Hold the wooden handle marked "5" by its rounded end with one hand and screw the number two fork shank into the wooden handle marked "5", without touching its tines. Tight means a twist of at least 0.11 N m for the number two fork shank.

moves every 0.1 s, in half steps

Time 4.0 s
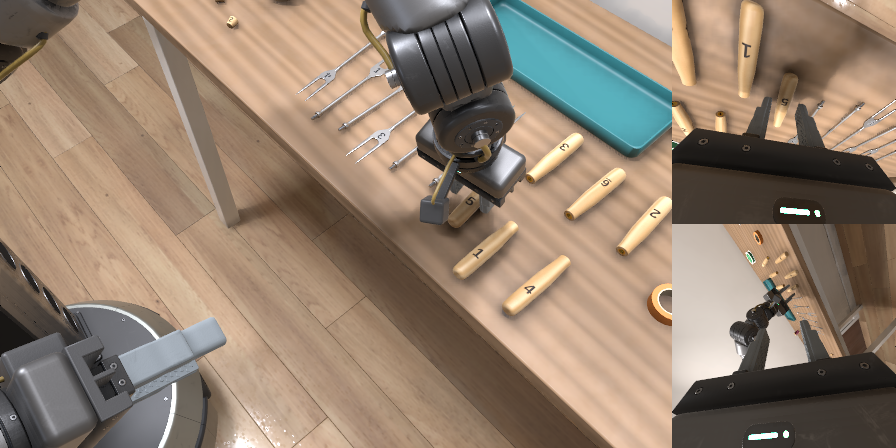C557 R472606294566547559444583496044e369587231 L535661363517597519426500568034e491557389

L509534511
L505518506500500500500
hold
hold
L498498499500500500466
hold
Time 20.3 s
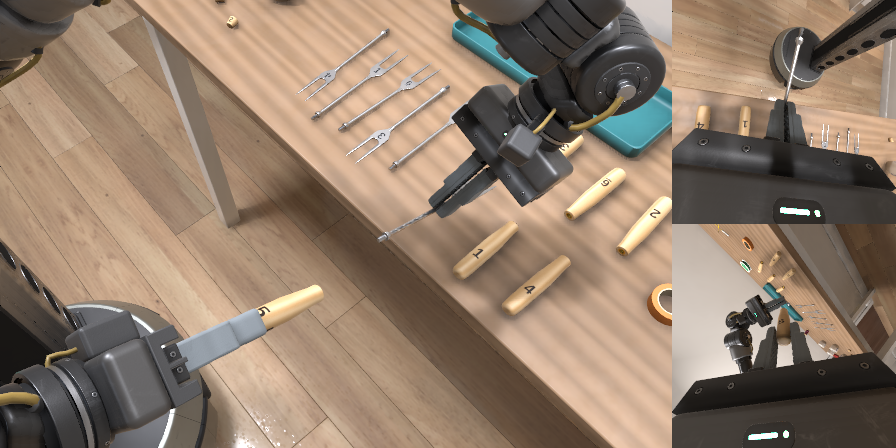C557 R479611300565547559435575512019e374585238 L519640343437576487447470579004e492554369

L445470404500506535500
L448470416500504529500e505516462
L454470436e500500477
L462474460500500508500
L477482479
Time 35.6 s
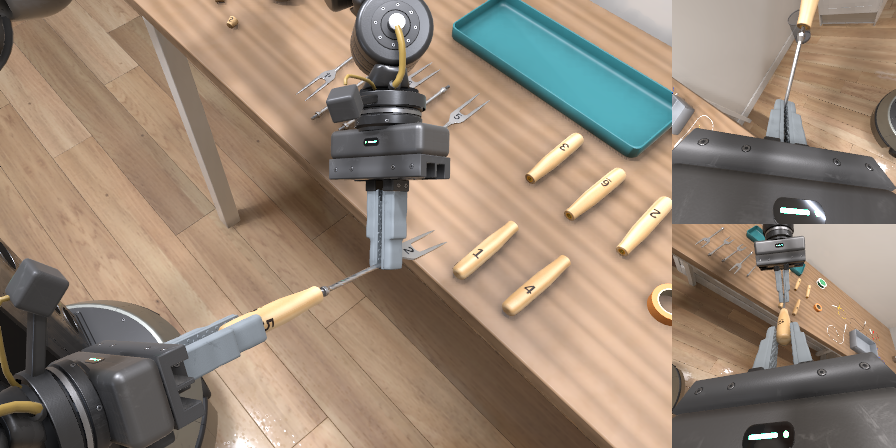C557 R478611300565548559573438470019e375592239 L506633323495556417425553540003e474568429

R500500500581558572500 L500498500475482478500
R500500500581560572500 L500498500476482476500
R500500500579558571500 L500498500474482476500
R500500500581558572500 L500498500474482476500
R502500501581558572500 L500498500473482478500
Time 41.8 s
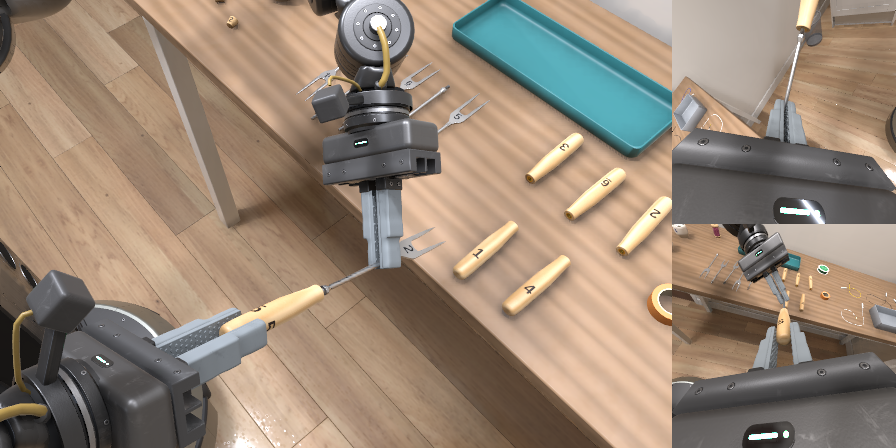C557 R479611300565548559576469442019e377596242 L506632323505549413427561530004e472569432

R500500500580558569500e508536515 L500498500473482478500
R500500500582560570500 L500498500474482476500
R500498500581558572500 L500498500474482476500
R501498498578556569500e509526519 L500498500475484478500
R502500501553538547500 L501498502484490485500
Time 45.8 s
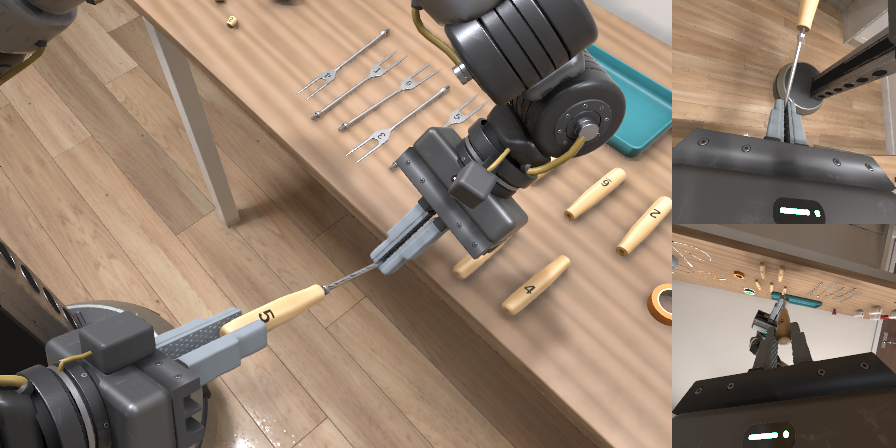C557 R479611300565547559425527561019e372566242 L505632324436571470442480579004e491554381

R501500498582560574500 L501500496475480478500
R500500500582560574500 L501500496475480478500
R499500502580558574500 L501500498473480478500
R499498502580560574500 L502498499474480476500
R499498502579558571500e504538495 L501500498475482478500e479566592
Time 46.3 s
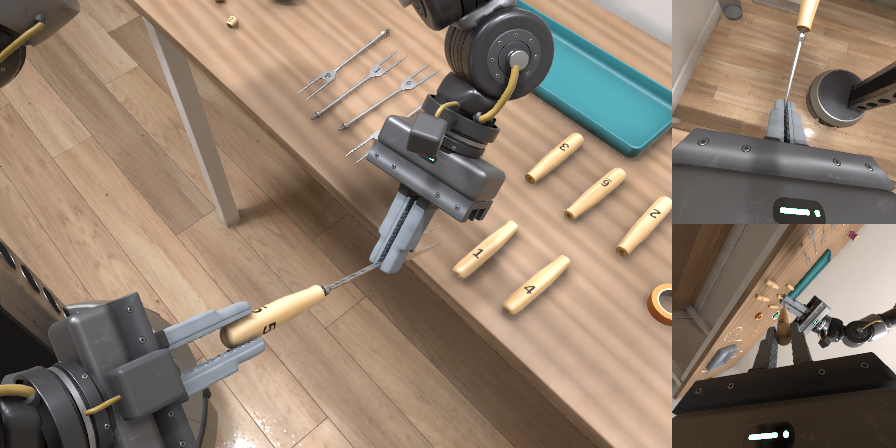C557 R479611300565548559474441576019e373577238 L505632323458573446429510569004e487564408

R500500500576556568500 L501500498477482479500e473550578
R501500498574554566500 L499502496477482479500
R500498500574554566500 L501500496477482479500e463500556
R500498500578556569500 L499498498475482478500
R499498502582558570500 L500498500476482476500
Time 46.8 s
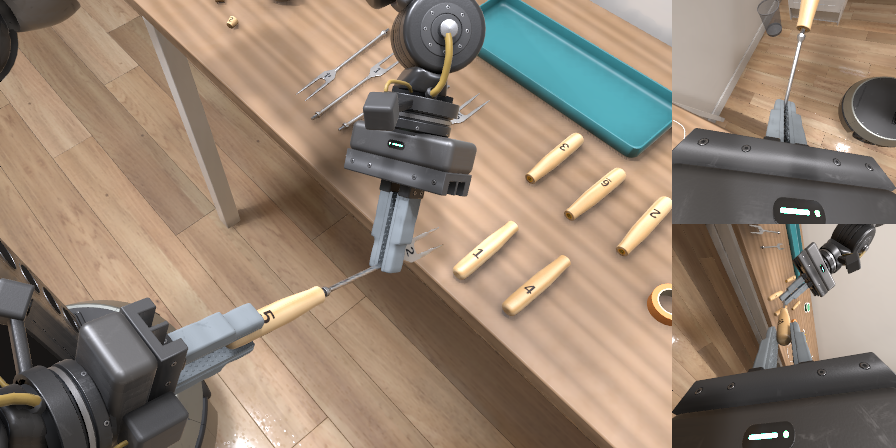C557 R479611299565548559545413521019e374586238 L506633323479565427424536554004e479570424

R499500502582558570500 L498498499476482476500
R499500502581558572500e508536507 L500498500476482476500
R502500501581560572500 L500498500474480476500
R502500501581560572500 L500498500474482476500
R500500500581558572500 L500498500474482476500
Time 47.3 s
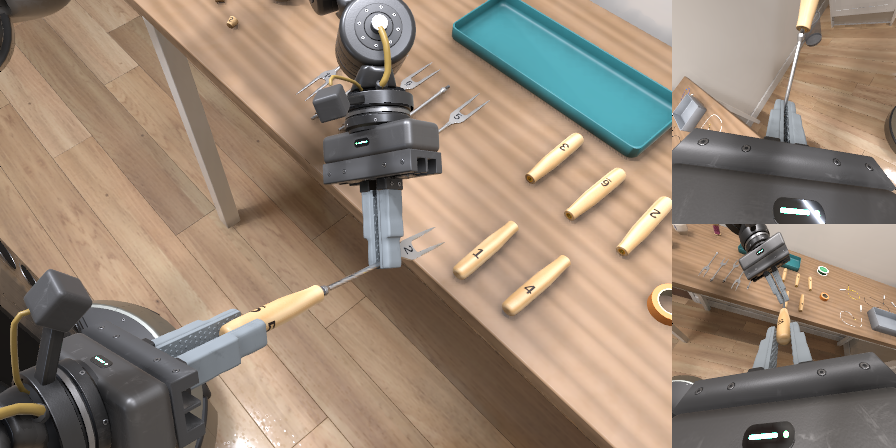C557 R479611300565548559576467443019e377595241 L506632323504549413427561531004e472569432

R500500500579558571500 L500498500475482478500
R500500500581560572500 L500498500474482476500
R502500501581560572500 L500498500474482476500
R502500501580558569500 L500498500475482478500
R501500498557540548500 L500498500484488485500
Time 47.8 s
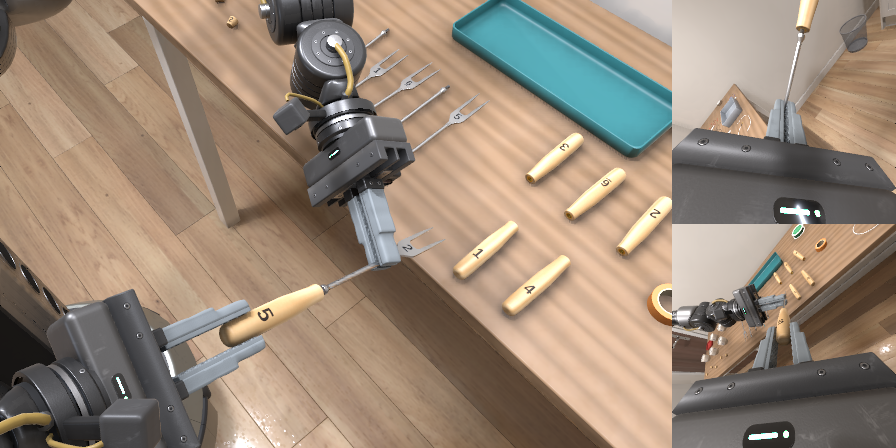C557 R479611300565548559539546420019e380603246 L506632323524529407437577507004e472574434

R501500498527520522500
hold
hold
L498500501498500499500
hold
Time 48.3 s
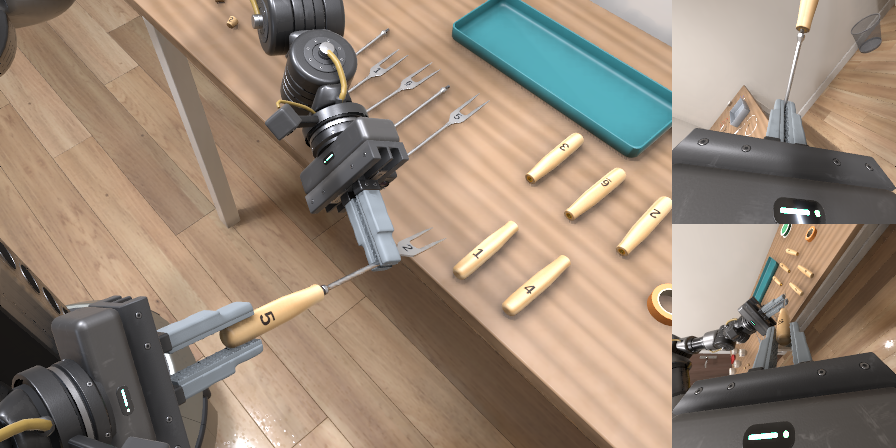C557 R479611300565547559520565427019e380605247 L506632323529523407440580501003e472575434

L498500499
hold
hold
R500498500471478473500 L498500499510508509511
R500500500441456445500 L498502499520516518500
R499498502422444427500 L496500499525520522500
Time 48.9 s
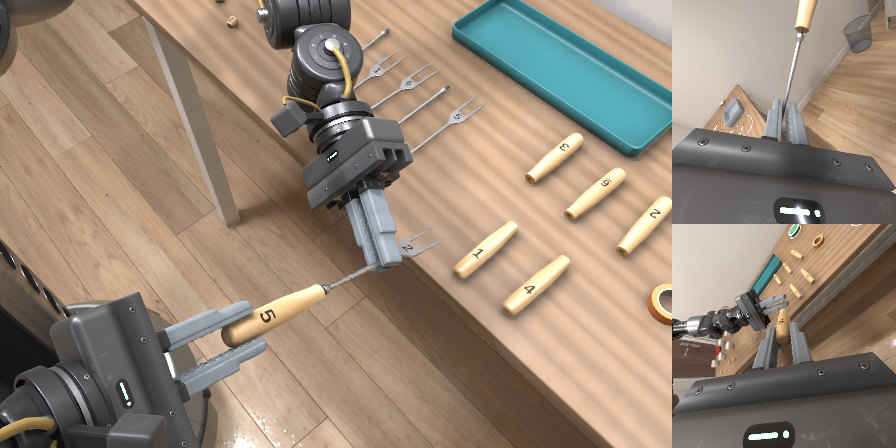C557 R479612300565547559540546420019e379603246 L506632323524529407436577508014e472573434

R498498499422444427500 L498500499527520522500
R498498499422442427500 L498502499526518524500
R499500498419442428500 L500502500526518524500
R500500500419442428500e489456480 L500502500526518524500
R500500500422442427500 L500500500527518522500
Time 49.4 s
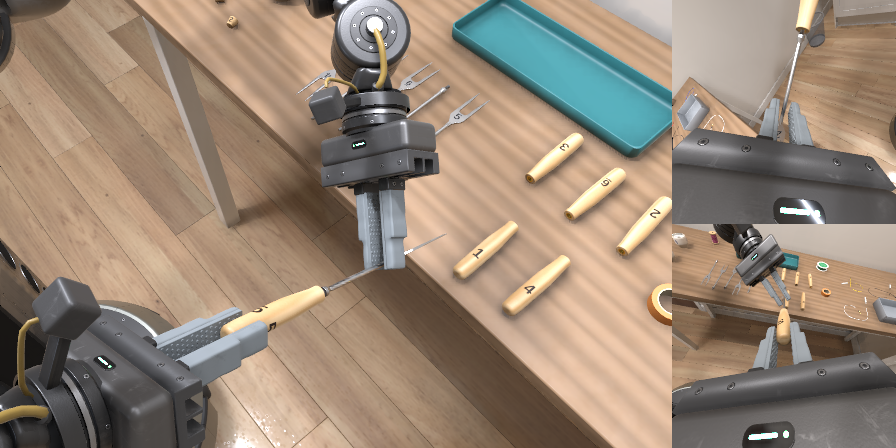C557 R479612300565548559576458450019e377595241 L506633322501551414426558534014e473569431

R498498499422442427500 L500500500527518522500
R498498499422442427500 L498500499527520522500
R498498499420444426500 L498500499527520522500
R500500500422444427500 L498498499525518522500
R500500500427448435500 L500498500523516521500e541528454
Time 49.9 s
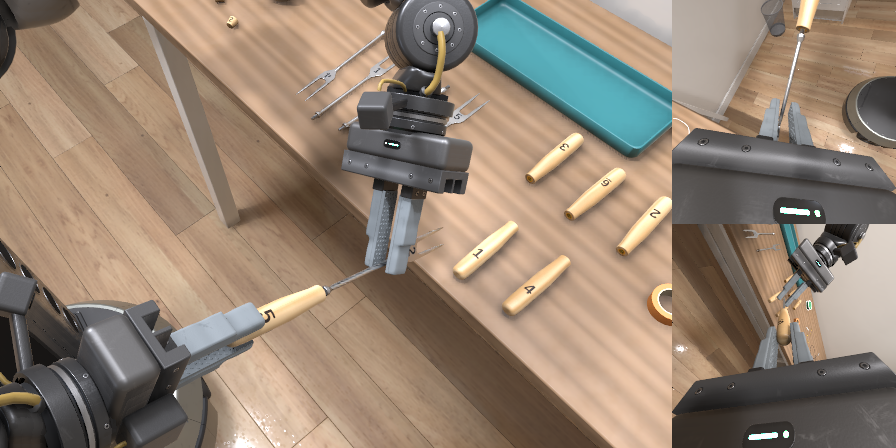C557 R479611300566547559538412529019e374585238 L505633323477567429424534556014e481571423

R498498499436452441500 L499498502522514519500
R498498499437456444500 L499498504520514518500
R498500499435452439500 L497498503522514519500
R498498499430448433500e494456505 L496496501523516521500
R499500498426446432500 L496498499525518522500
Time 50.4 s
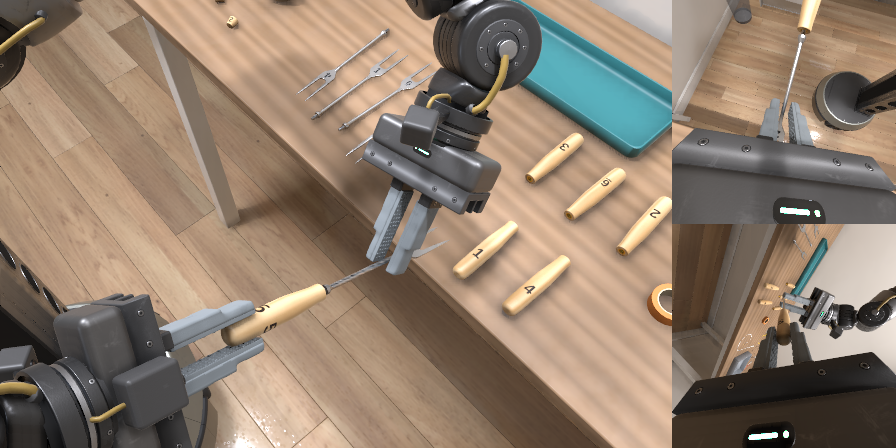C557 R479611300565547559474441576019e373576238 L505632324458573446428509569014e488566408

R499498498423444429500 L498500499525520522500
R500500500422442427500 L498502501525520522500
R500500500422442427500 L497500503524518524500
R500500500420442426500 L497498503526518524500
R498498499420442426500 L497500503526518524486
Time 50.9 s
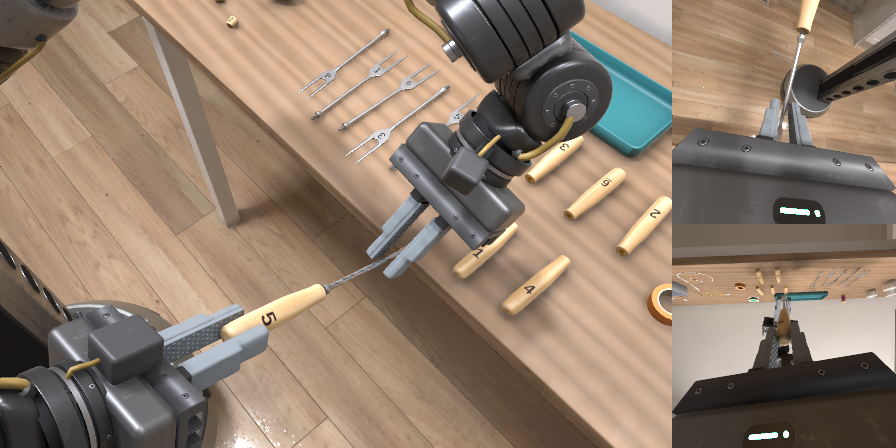C557 R479611300565547559428516567019e372566242 L505632324438571467440484578014e491554382

R498498501420442426500 L496500501527518522500
R500500500435452439500 L496500501522516519500
R500500500487490488500 L498500499505504504500
R499500502541528537500 L500500500487490488500
R499498504573554565500 L500498500475482478500
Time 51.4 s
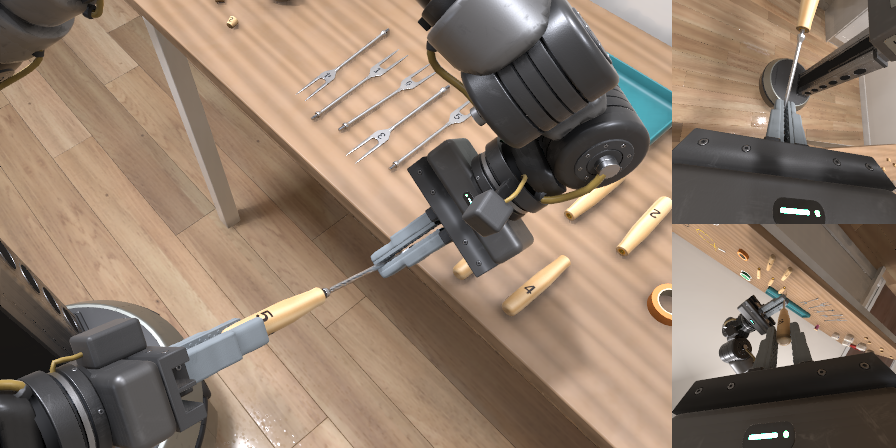C557 R479612299565547559426558534019e372562244 L505632324429568481449468580003e492553369

R498498506580560574500 L501498502472480475500
R499498502580558574500e501534484 L501498498474480476500
R501500498582558574500 L502500494476480476500e483522614
R501500498579558571500 L504500495475482478500
R499500502578558573500 L503500497473482478500
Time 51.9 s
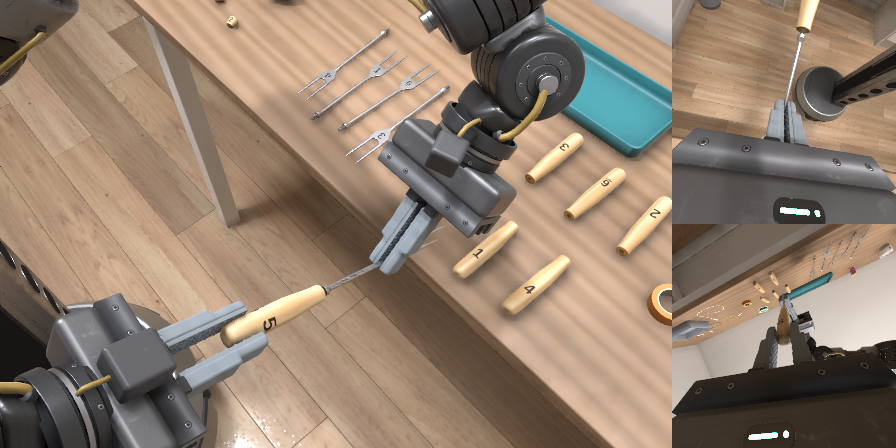C557 R479611299565547559447472580019e372572239 L505632323448573456433498574004e489557397

R499500502580558574500 L501500498473480478500
R499500502580558574500 L500500500473480478500e476564597
R500500500579558571500 L501500498475482478500e471550583
R501498498577558571500 L501500496475482478500e468528568
R499498498579558571500 L499500496476482476500
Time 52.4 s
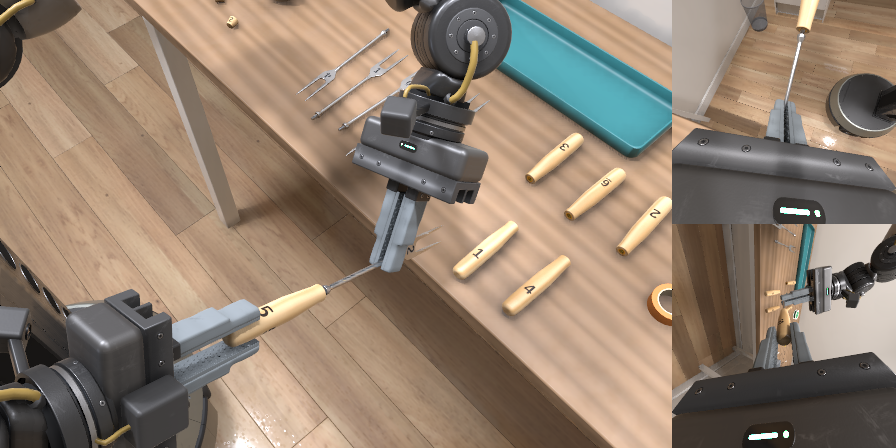C557 R479612300565548559520414547019e374582238 L505633323471569434425527561004e483570419

R498498499578558569500 L499498498476480476500
R499500502579558571500 L498500499476480476500
R499500502581560572500 L499498502475480478500
R501500502581560572500 L499500502475482478500
R502500501581560572500 L500498500474482476500
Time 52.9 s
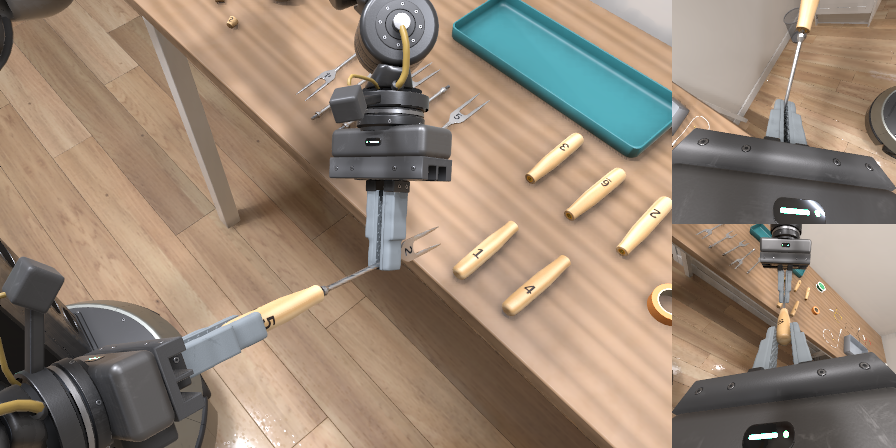C557 R479611300565548559573439469019e376593240 L505632323495556417425552540004e474568429

R501500498581558572500e509534513 L500498500474482476500
R500500500581560572500 L500498500474482476500
R500500500581560572500 L500498500474482476500
R500500500581560572500 L500496500474482476500
R502500501581560572500 L500498500475482478500
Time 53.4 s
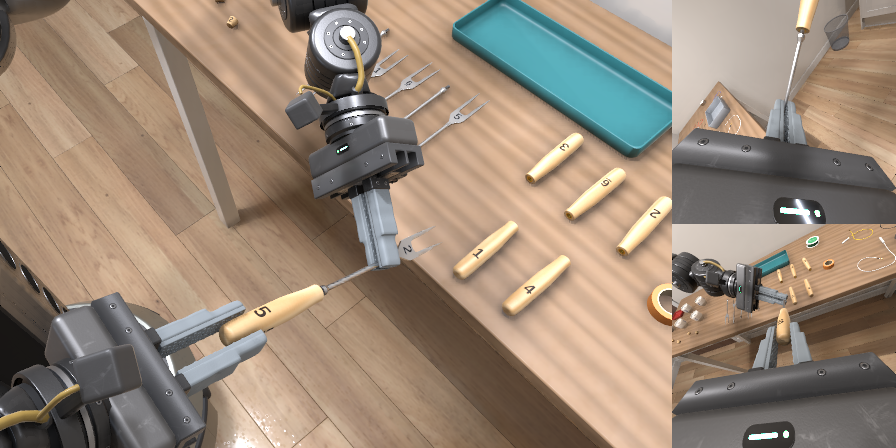C557 R479611300565548559555524420019e378601244 L506632323519535408433573515004e471571434

R502500499576556568500e507526519 L500496500475484478500
R502500499552538544500 L500498500484488485500
hold
hold
R498498499
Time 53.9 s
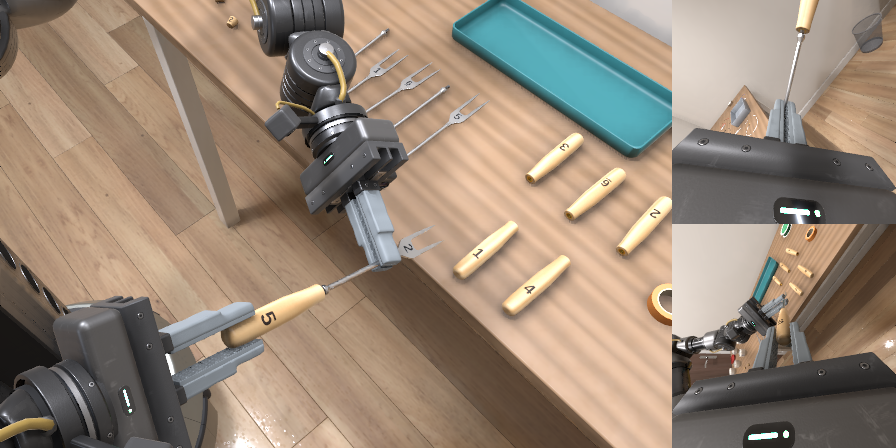C557 R479612300565547559520565427019e380604247 L506632323530523407441581501004e473576434

hold
R500500500500500500500 L498500501
hold
hold
R500498500
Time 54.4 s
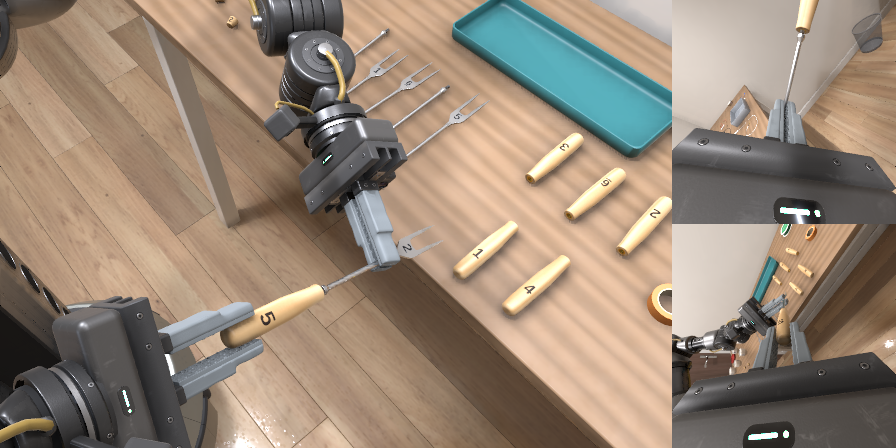C557 R479612300565547560520565427019e380604247 L506632323530523407441580501004e472576434

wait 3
L498498499
hold
hold
R500500500471480471500 L496500499508508509510
R500500500439458445500 L496500499518516518500
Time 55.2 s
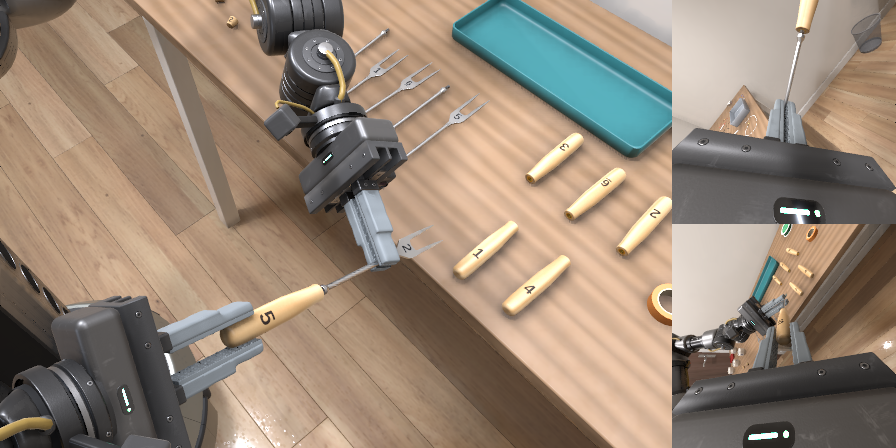C557 R479611300565547559526560424019e380604246 L506632323528524407439579502008e472575434

R500500500422444427500e487468473 L496500499524520524500
R498498499422442427500 L498500499526520524500
R498498499420442426500 L498502499527520522500
R498498499419442428500 L500502500527518522500
R500500500419442428500 L500502500527518522500
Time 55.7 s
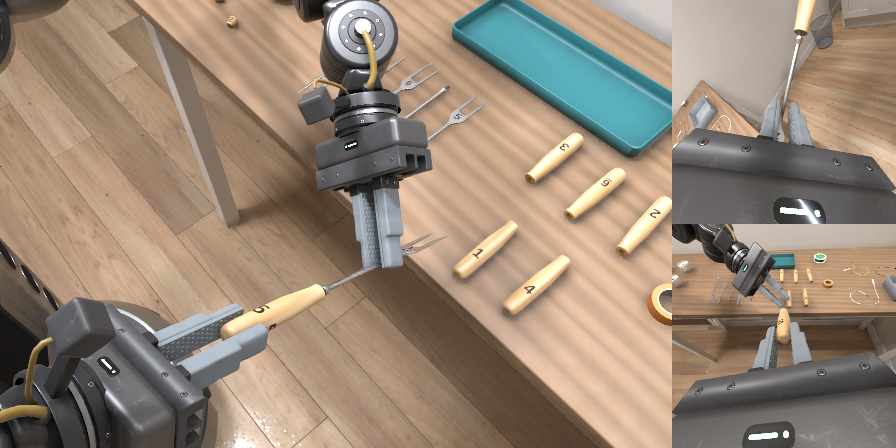C557 R479611300565547559574475438019e377595241 L505632322506547412428563529014e472569432

R500500500422442427500 L500500500526518524500
R500500500420442426500 L500500500526518524500
R499498498420442426500 L498500499526518524500
R499498498422442427500 L498500499527520522500
R498500499422442427500 L498500501527520522500
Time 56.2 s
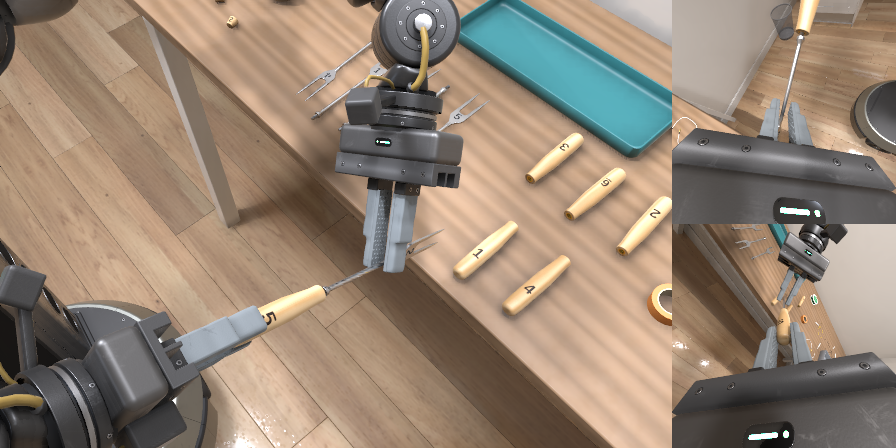C557 R479611300565547559550415513019e374586238 L505632322482564425424539552014e478570425

R498500499425446430500 L499500502525518522500
R500498500426448432500e492454500 L499500502525516522500e541512445
R500498500429450435500 L499498502523516519500
R498498499427448435500 L498498501523516521500
R498500499426446432500 L496496501523518521500
